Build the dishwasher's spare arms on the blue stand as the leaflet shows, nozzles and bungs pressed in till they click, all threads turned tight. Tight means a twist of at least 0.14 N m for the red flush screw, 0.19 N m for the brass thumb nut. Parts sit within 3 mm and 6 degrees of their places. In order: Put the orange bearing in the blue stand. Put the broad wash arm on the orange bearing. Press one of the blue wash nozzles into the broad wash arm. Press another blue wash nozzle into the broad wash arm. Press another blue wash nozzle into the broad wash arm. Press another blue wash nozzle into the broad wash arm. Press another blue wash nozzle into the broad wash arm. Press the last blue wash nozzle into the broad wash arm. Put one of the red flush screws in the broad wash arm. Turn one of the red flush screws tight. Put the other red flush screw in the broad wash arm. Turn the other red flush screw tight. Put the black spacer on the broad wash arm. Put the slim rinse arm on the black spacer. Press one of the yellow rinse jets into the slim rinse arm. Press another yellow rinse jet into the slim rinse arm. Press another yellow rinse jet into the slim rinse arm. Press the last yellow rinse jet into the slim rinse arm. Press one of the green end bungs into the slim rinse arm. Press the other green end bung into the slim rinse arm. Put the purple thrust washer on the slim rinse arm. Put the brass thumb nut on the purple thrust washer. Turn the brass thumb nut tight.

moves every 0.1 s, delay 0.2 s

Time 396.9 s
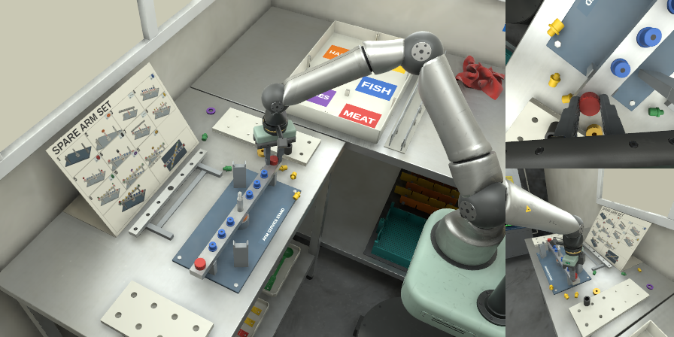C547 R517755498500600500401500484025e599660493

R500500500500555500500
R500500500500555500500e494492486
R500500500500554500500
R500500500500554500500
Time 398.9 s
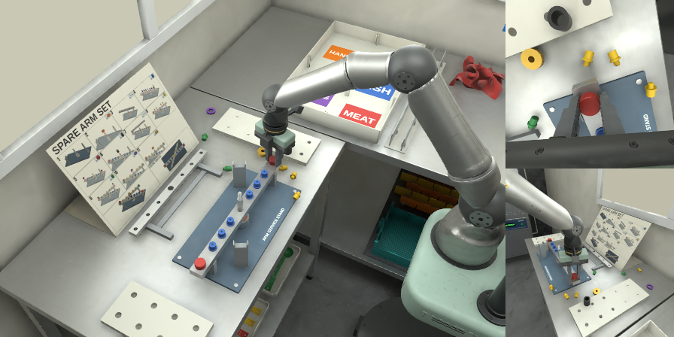C547 R517756498500600500565500424025e583648460

hold
hold
R500500500500500500510
R500500500500500500509
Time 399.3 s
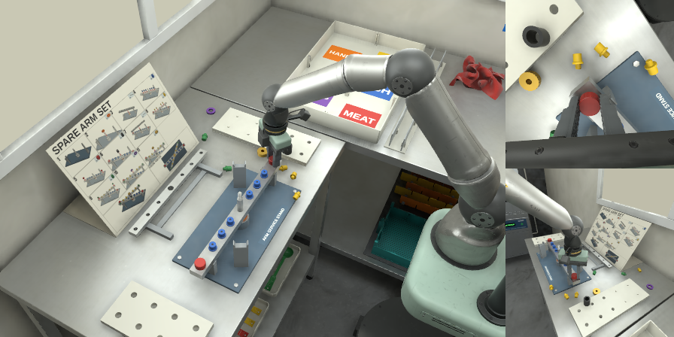C547 R517756498500600500542500409025e582648458

hold
hold
R500500500500487500500
R500500500500465500500
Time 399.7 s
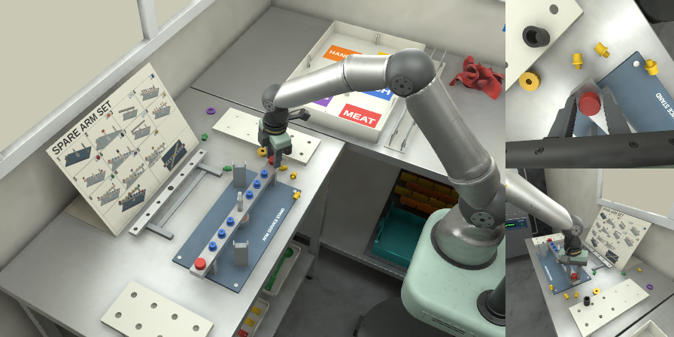C547 R517756498500600500542500409034e582648458

R500500500500451500500
R500500500500447500500
R500500500500446500500e509501517
R500500500500446500500
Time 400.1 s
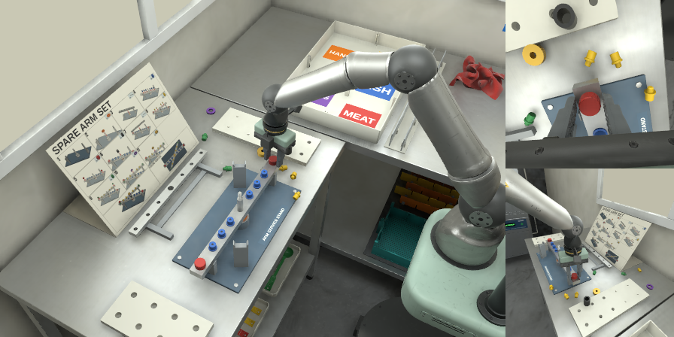C547 R517756498500600500584500445034e584648461

R500500500500446500500
R500500499500445499500
R500500500500445499500
R500500500500446500500
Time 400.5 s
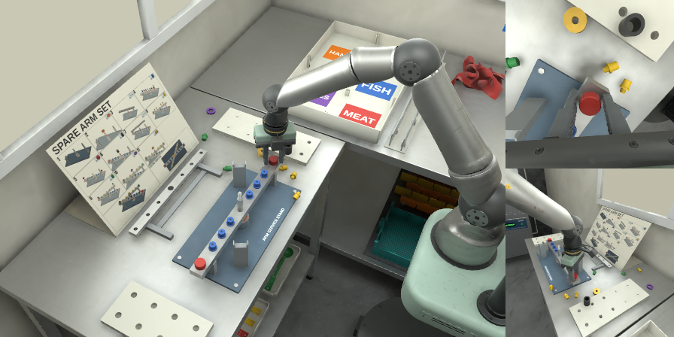C547 R517756498500600500597500525034e587648467

R500500500500446500500
R500500500500446500500e508505518
R500501500500446500500
R501501501500446500500
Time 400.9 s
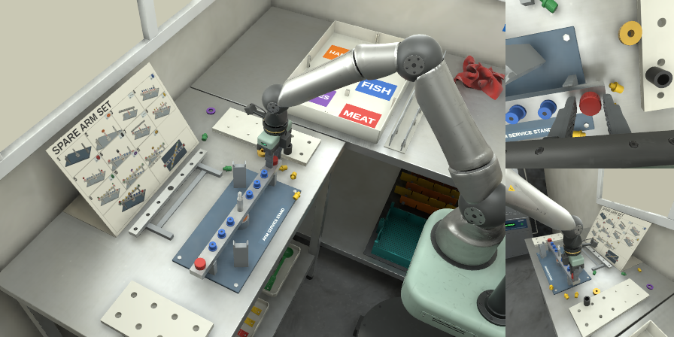C547 R517756498500600501546500589034e590649473

R500500500500446500500
R500500500500446499500
R500500500500446499500
R500500500500446500500
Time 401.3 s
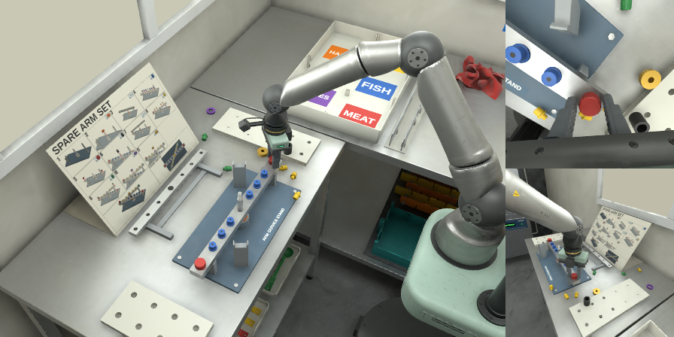C547 R517756498500600500466500594034e594652480

R500500500500446500500e509511518
R500500500500446500500
R500500500500445500500
R500500500500445500500
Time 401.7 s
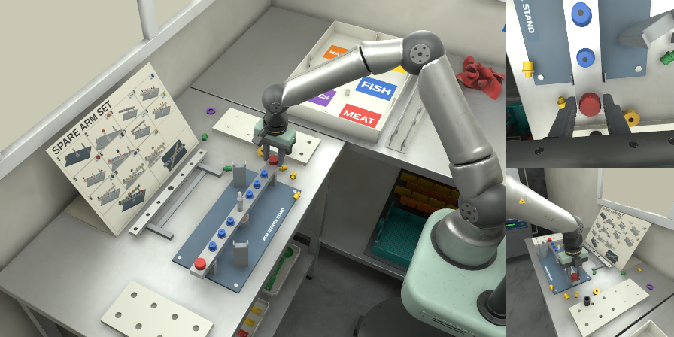C547 R517756498500600500408500538034e597656487

R500500500500446500500
R500501500500446500500
R500500500500458500500
R500500500500481500500
